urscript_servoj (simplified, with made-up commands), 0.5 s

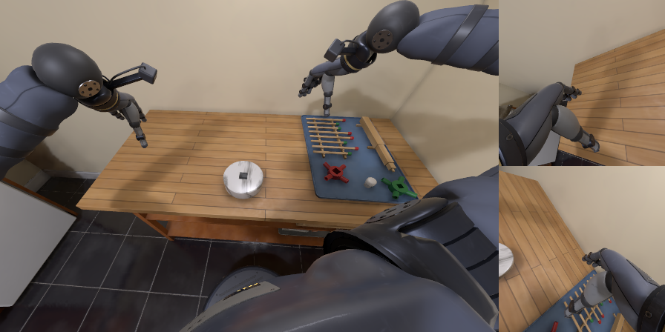R joints 11 112 -2 117 -84 56 -150, 460 -405 272, 0 0 -100, 100 0 0, 96, tips 15 -12 123, 21 106 124, 4 106 125, -13 107 122, -28 104 102. L joints 84 29 -65 101 54 -97 62, 581 88 242, 0 0 -100, -100 0 0, 96, tips 15 12 123, 21 -106 124, 4 -106 125, -13 -107 122, -28 -104 102. Torso joints 641. Base. Camera 117 -31 546, 57 -26 -78, -42 -91 0
right: servoj([0.1931, 1.9516, -0.0334, 2.0435, -1.4658, 0.9694, -2.6204])
right: rq_move(0)
right: set_thumb([0.015, -0.012, 0.123])
right: set_index([0.021, 0.106, 0.124])
right: set_middle([0.004, 0.106, 0.125])
right: set_ring([-0.013, 0.107, 0.122])
right: set_little([-0.028, 0.104, 0.102])
left: servoj([1.4662, 0.5019, -1.1384, 1.7709, 0.9418, -1.6982, 1.0837])
left: rq_move(0)
left: set_thumb([0.015, 0.012, 0.123])
left: set_index([0.021, -0.106, 0.124])
left: set_middle([0.004, -0.106, 0.125])
left: set_ring([-0.013, -0.107, 0.122])
left: set_little([-0.028, -0.104, 0.102])
set_torso([0.641])
set_base([0.000, 0.000, 0.0000])

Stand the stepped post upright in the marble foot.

right: servoj([0.2139, 1.9477, -0.0492, 2.0466, -1.4650, 0.9742, -2.6249])
left: servoj([1.4673, 0.4961, -1.1398, 1.7681, 0.9400, -1.6998, 1.0856])
set_base([0.022, -0.003, -0.2446])
